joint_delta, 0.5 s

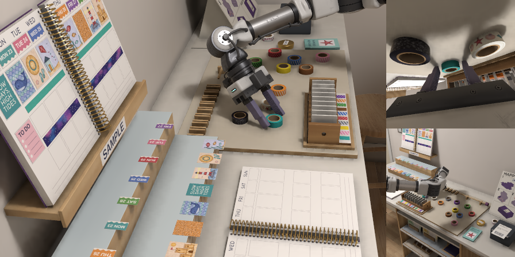R joints 34 76 -96 78 -64 99 -114, 681 119 28, -63 24 -74, -35 -94 -1, 54. Torso joints 645. Camera 442 1105 647, 35 -77 -53, -93 -37 -8

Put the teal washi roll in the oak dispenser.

R499499499498499499498483
